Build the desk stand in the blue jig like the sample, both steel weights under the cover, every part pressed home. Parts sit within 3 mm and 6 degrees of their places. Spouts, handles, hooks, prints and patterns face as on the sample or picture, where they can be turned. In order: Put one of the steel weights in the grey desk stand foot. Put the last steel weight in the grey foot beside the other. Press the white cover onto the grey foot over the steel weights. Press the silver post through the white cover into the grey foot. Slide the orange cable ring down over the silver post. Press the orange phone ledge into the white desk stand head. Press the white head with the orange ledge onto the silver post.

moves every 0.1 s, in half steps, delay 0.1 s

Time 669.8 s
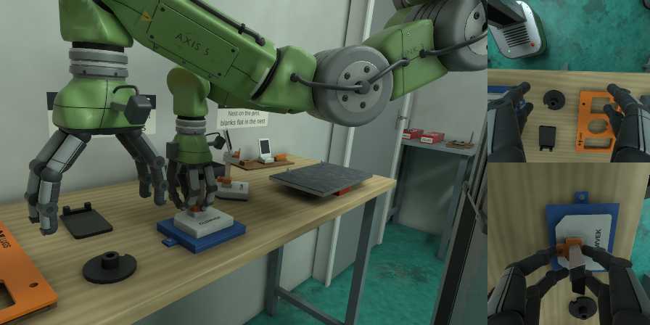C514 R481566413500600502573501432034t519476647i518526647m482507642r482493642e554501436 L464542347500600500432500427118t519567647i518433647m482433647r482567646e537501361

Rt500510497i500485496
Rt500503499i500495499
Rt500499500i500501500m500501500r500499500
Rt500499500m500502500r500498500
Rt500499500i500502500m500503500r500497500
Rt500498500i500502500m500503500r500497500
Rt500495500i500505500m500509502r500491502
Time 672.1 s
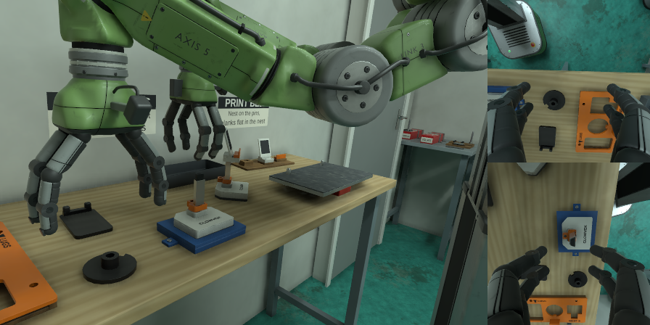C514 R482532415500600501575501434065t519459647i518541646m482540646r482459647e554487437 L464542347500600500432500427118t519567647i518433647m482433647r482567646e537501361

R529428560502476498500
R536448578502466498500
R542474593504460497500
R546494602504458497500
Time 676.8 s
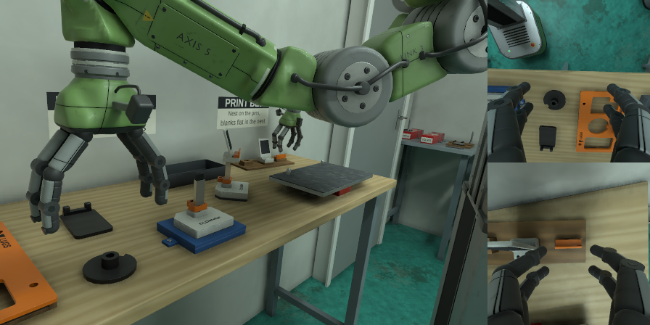C514 R553564582490599512578500562066t519459647i518541646m482540646r482459647e586495502 L465542347500600500432500427118t519567647i518433647m482433647r482567646e537502361

hold
R502498498
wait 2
R502510498
R502524498
R502534498
R500536498
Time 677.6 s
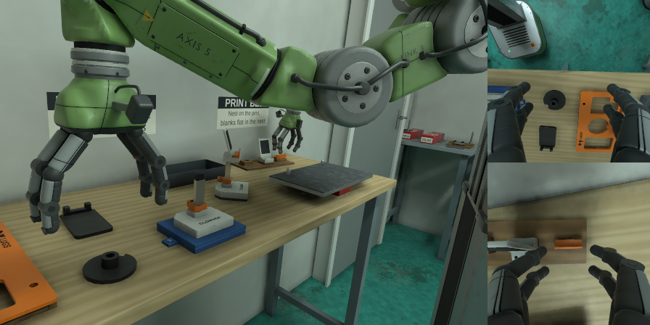C514 R553567582490599512578500562066t519459647i518541646m482540646r482459647e586496503 L465542347500600500432500427118t519567647i518433647m482433647r482567646e537502361

R500530498
R502520498
R502512498
R502510498
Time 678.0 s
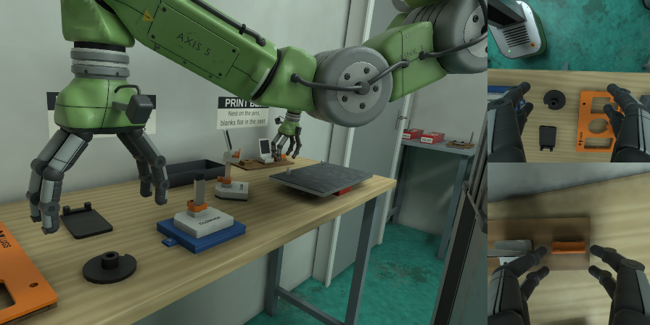C514 R553574582490599512578500562066t519459647i518541646m482540646r482459647e586497503 L464542347500600500432500427118t519567647i518433647m482433647r482567646e537502361

R502506498
R502502498
hold
hold
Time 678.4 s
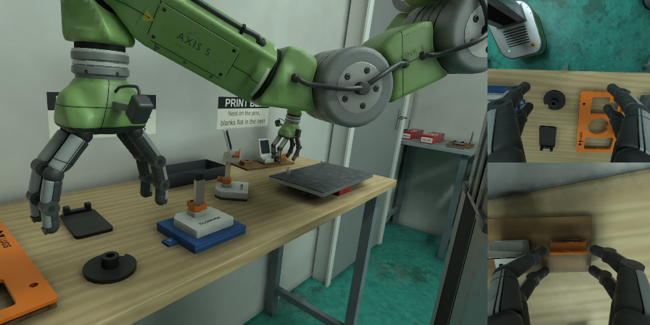C514 R553575582490599512578500562066t519459647i518541646m482540646r482459647e586498503 L465542347500600500432500427118t519567647i518433647m482433647r482567646e537502361

Rt500506500i500494500m500494500r500506500
Rt500511500i500489500m500489500r500511500
Rt500512500i500488500m500488500r500512500
Rt500512500i500488500m500488500r500512500
Rt500502499i500499500
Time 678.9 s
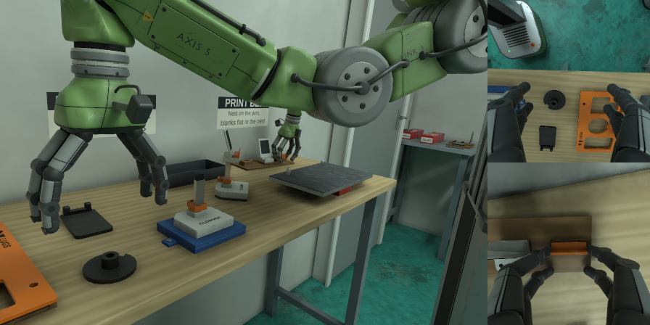C514 R553575582490599512578500562050t519468648i518534647m482529646r482471647e586498503 L465542347500600500432500427118t519567647i518433647m482433647r482567646e537502361

Rt500511497i500483496m500488497r500513497
Rt500522492i500467489m500476490r500525490
Rt500530488i500456481m500467483r500533483
R500490500i500458482m500475487r500525487
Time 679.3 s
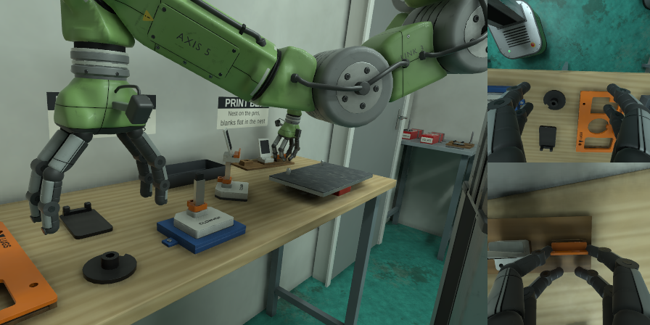C514 R553575582490599512578500562047t519470646i518533646m482506638r482494639e586498503 L465542347500600500432500427118t519567647i518433647m482433647r482567646e537502361

R500478500t500533488i500454481m500485494r500515493
R505468493t500532488
R509466482i500455481
R510468472
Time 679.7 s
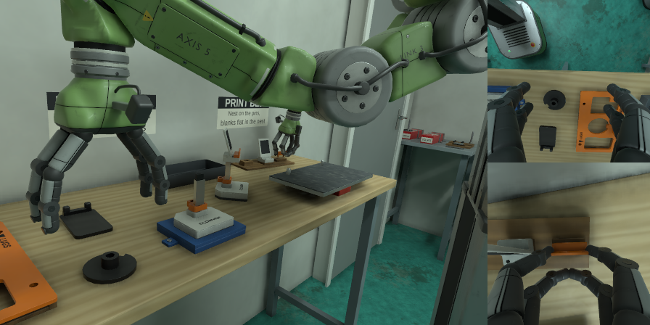C514 R554569581490599512578500562047t519470646i518533646m482505639r482494640e587498501 L464542347500600500432500427118t519567647i518433647m482433647r482567646e537502361

R504474461
R487484453
R467492454
R453498458
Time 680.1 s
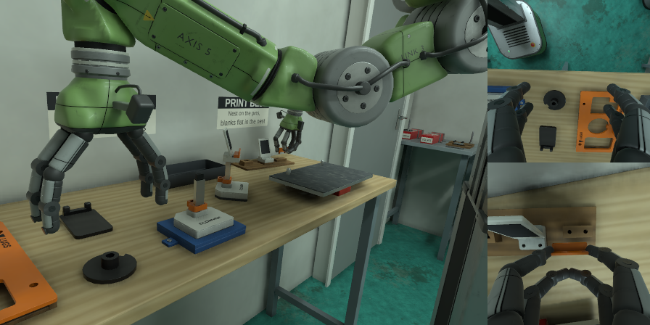C514 R552566573490599513578500562047t519470646i518533646m482505640r482494640e588499495 L465542347500600500432500427118t519567647i518433647m482433647r482567646e537502361

R448500461
R452500465
R461498471
R475500480
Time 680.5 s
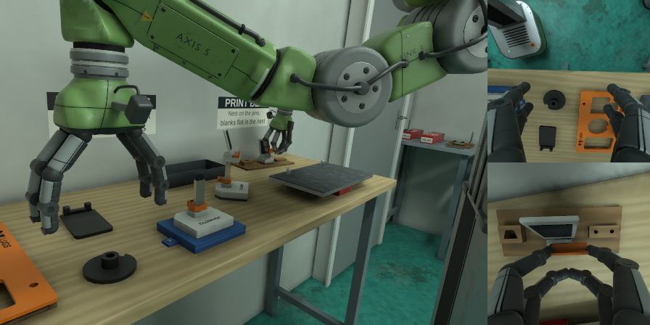C514 R540566565490599513578500562047t519470646i518533646m482505640r482494640e584501489 L464542347500600500432500427118t519567647i518433647m482433647r482567646e537502361

R490500489
hold
hold
hold
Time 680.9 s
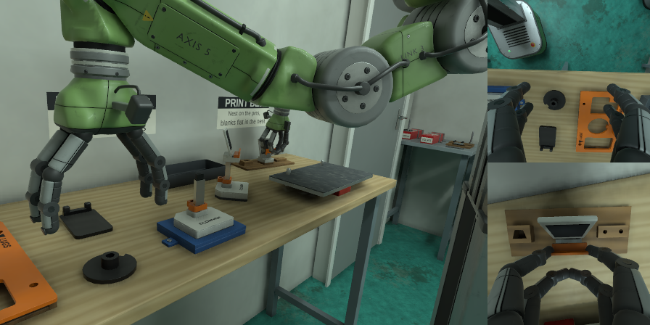C514 R539566564490599512578500562047t519470646i518533646m482505640r482494640e584501489 L465542347500600500432500427118t519567647i518433647m482433647r482567646e537502361

hold
hold
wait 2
R501508496504498499500
R499516494508498497500
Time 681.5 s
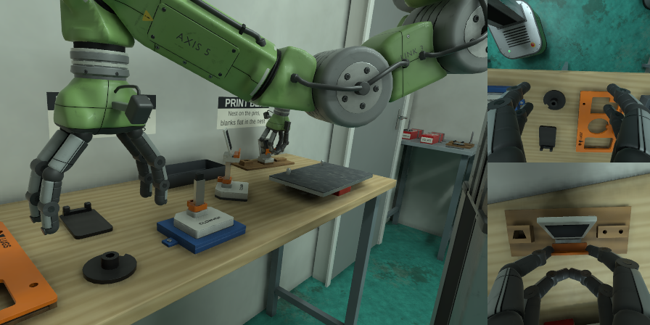C514 R539567564490599513578499563047t519470646i518533646m482505640r482494640e584502488 L464542347500600500432500427118t519567647i518433647m482433647r482567646e537502361

R499518494
R500512498504500497500
R502512498
R502510500
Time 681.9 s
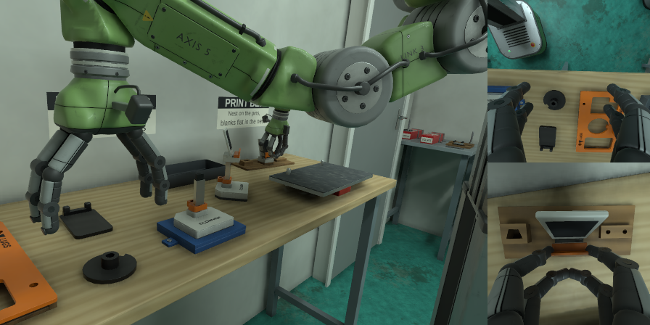C514 R539570563492598516578496563047t519470646i518533646m482505640r482494640e583503487 L464542347500600500432500427118t519567647i518433647m482433647r482567646e537502361

R502508500
R502506500
hold
hold
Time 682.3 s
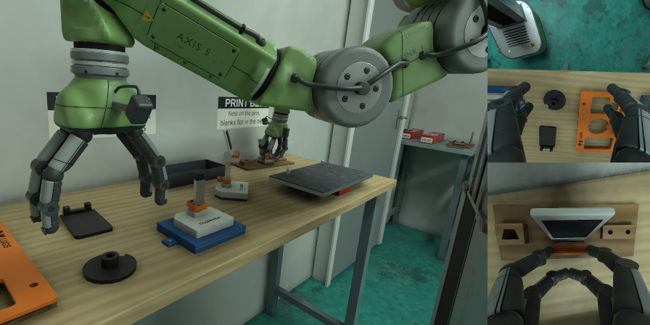C514 R539572563492598516578496563047t519470646i518533646m482505640r482494640e583503487 L465542347500600500432500427118t519567647i518433647m482433647r482567646e537502361

R502508498t500536485i500448474m500480487r500521487
R500516498t500544478i500440463m500471478r500530478
R502522498t500545477i500438461m500470477r500531477
R502528498i500438460m500470477r500531476
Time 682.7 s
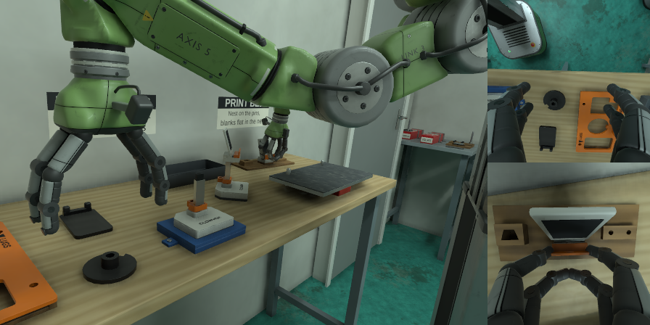C514 R538573563491598517578496563046t519471646i518534646m482505639r482495639e583504487 L465542346500600500432500427118t519567647i518433647m482433647r482567646e537502361

R504534497i500438461
R504538497t500544476i500438462r500530477
R504538497
hold
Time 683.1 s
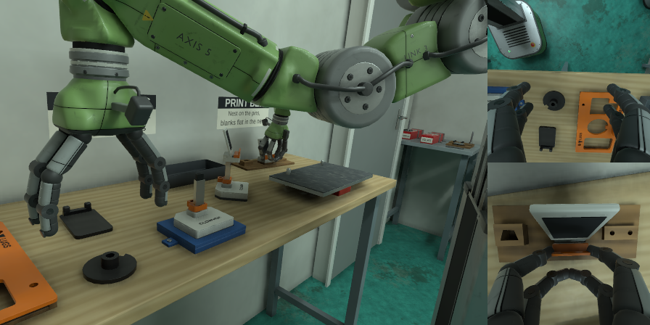C514 R538573563490598519578496563046t519473645i518535646m482505639r482495639e583505487 L465542346500600500432500427118t519567647i518433647m482433647r482567646e537502361

R506536499
hold
R506534499
R506526499
R506516499
R506508499
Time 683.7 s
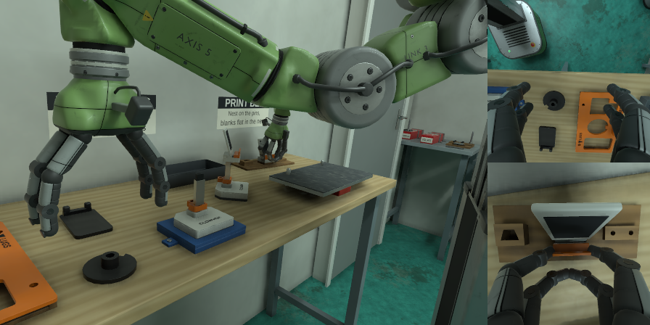C514 R538573563491598519578496563046t519473644i518535646m482505639r482495639e584505487 L465542346500600500432500427118t519567647i518433647m482433647r482567646e537502361

R504502499t500534486i500447476m500476484r500524484
R504502499t500512497i500480497m500491496r500509496
Rt500499500i500500501m500500501r500500501
Ri500501500m500501500r500499500
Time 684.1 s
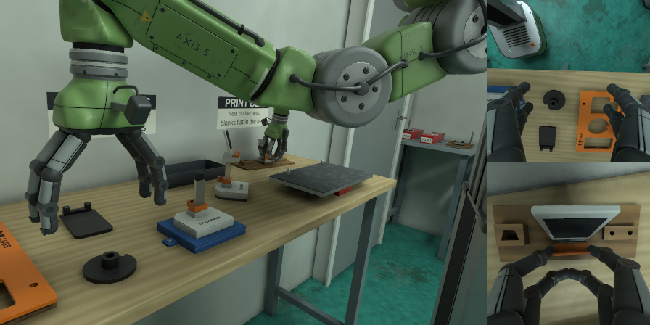C514 R538573563492598517578496563048t519472645i518536647m482505640r482494640e583504487 L464542347500600500432500427118t519567647i518433647m482433647r482567646e537502361

Rt500499499i500502499m500501499r500499499
Rt500499499m500501499r500499499
Rt500495500i500505499m500508501r500492501
Rt500487501i500511500m500524505r500476505
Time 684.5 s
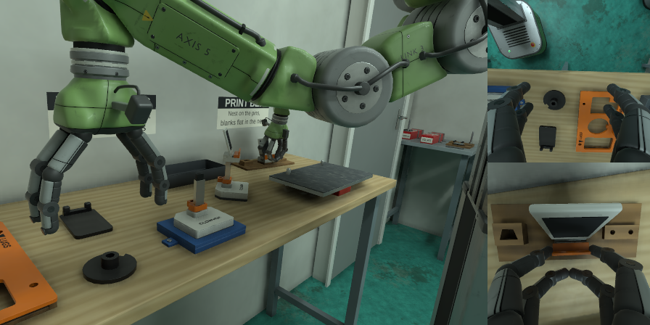C514 R538573563492598516578496563053t519469644i518538646m482508640r482492640e583504487 L464542347500600500432500427118t519567647i518433647m482433647r482567646e537502361

Rt500484502i500513500m500532506r500469506
Rt499489502i500508501m500527505r500473505
Rt499497501i500501500m500517502r500483502
Rt500502500i500497500
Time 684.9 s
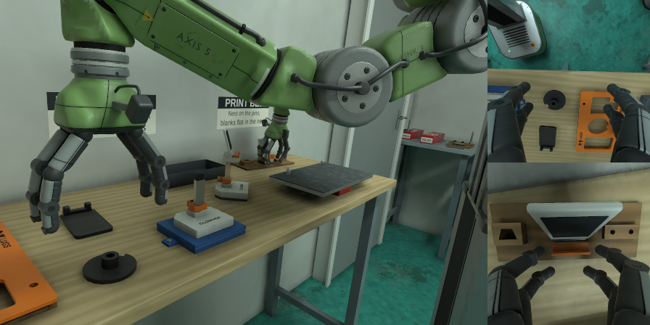C514 R539573563492598516578496563080t519454646i518550647m482538646r482462647e583504487 L465542347500600500432500427118t519567647i518433647m482433647r482567646e537502361

Rt500502500i500496500m500504500r500496500
Ri500495500
hold
hold
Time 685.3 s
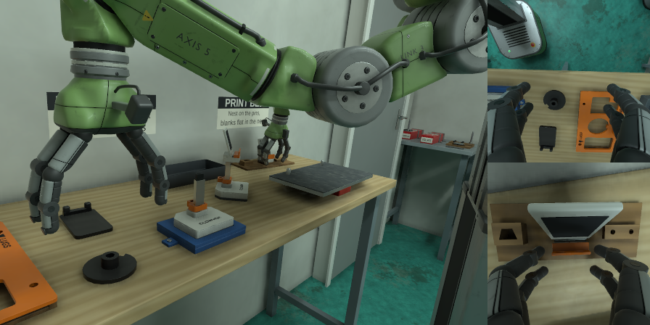C514 R539573563492598516578496563073t518456647i518545646m482543646r482457647e583504487 L464542347500600500432500427118t519567647i518433647m482433647r482567646e537502361

R495498509498500500500i500499500
R487496522494500501500
R482496531494500503500
R481500533494500503500
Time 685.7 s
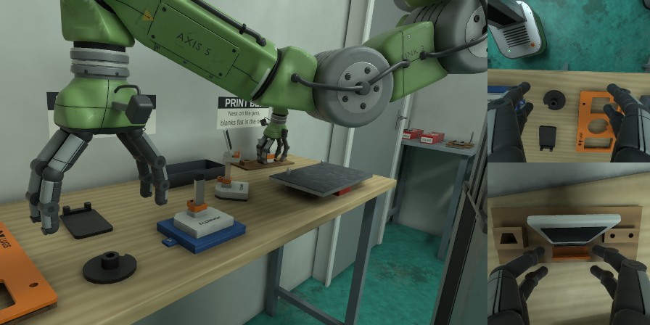C514 R537573566492599514578498563072t518456647i518544646m482543646r482457647e580501493 L465542347500600500432500427118t519567647i518433647m482433647r482567646e537502361

R485504524
R492506513498500500500
R498506502
hold
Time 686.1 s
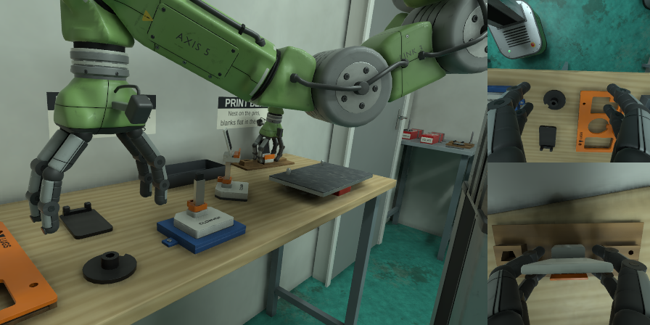C514 R533575571491599511578500563072t518456647i518544646m482543646r482457647e578498499 L464542347500600500432500427118t519567647i518433647m482433647r482567646e537502361

hold
hold
Rt500503500i500497500m500497500r500503500
Rt500508500i500491500m500491500r500508500
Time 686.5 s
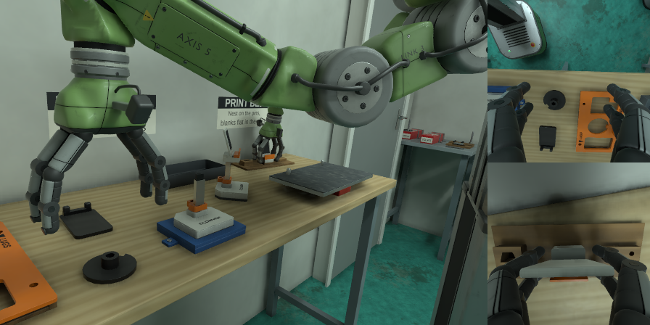C514 R534575571491599511578500563072t518456647i518544646m482543646r482457647e578498498 L465542347500600500432500427118t519567647i518433647m482433647r482567646e537502361

Rt500512500i500488500m500488500r500512500
Rt500512500i500488500m500488500r500512500
Rt500512500i500488500m500489500r500512500
Rt500504499i500493499m500493499r500507499
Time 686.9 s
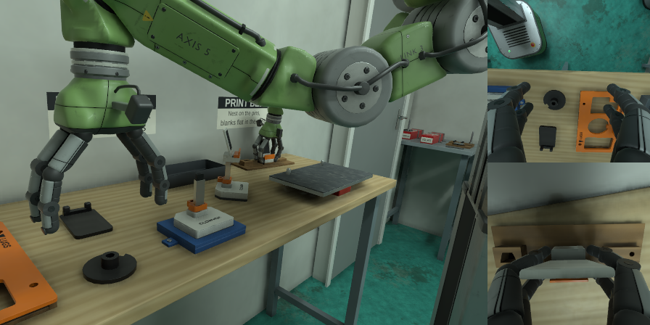C514 R533575571491599511578500563048t518468647i518532647m482532647r482468647e578498498 L464542347500600500432500427118t519567647i518433647m482433647r482567646e537502361

Rt500516495i500476493m500476493r500524493
Rt500528489i500460482m500459482r500540482
R502496500t500533486i500454477m500453476r500546476
R502480500m500454477
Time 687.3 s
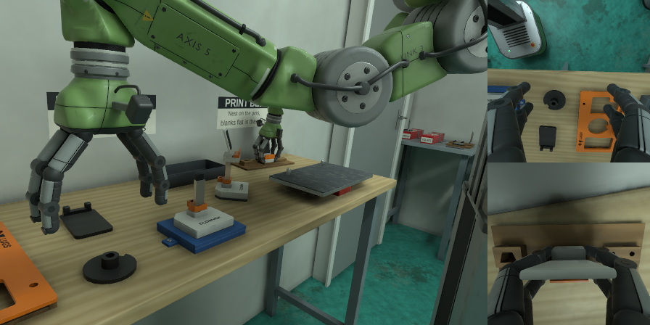C514 R533575571491599511578500563043t518471646i518530646m482530646r482471646e578498498 L464542347500600500432500427118t519567647i518433647m482433647r482567646e537502361

R502460498r500545477e502498498 Le498498500
R501436496r500544478e501492496
R501420494e501484496
R499408490
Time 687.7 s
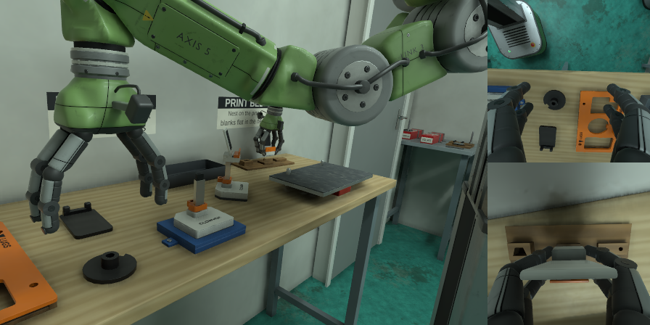C514 R533562571491599511578500563043t518471646i518530646m482530646r482471646e579497497 L465542347500600500432500427118t519567647i518433647m482433647r482567646e537501361

R498408484
R494406477498498500500
R491408467
R489414451
